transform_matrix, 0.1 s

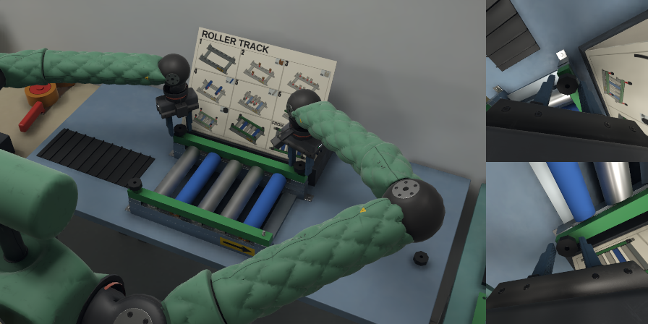R 786 -278 115, 0 -1 -100, 26 96 -1, 45. L 782 98 115, 0 0 -100, 77 -64 0, 44. Base. Camera -390 -682 1322, 65 32 -69, 43 -90 -1
right matrix: -0.965 0.263 0.001 0.786 0.263 0.965 -0.007 -0.278 -0.003 -0.006 -1.000 0.115; gripper: 0.045
left matrix: 0.640 0.768 -0.003 0.782 0.768 -0.640 -0.003 0.098 -0.004 -0.001 -1.000 0.115; gripper: 0.044
base: 0.000 0.000 0.000

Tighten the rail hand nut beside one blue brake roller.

right matrix: -0.977 -0.212 0.003 0.786 -0.212 0.977 -0.004 -0.278 -0.002 -0.005 -1.000 0.114
left matrix: 0.213 0.977 -0.002 0.782 0.977 -0.213 -0.002 0.098 -0.003 -0.002 -1.000 0.115
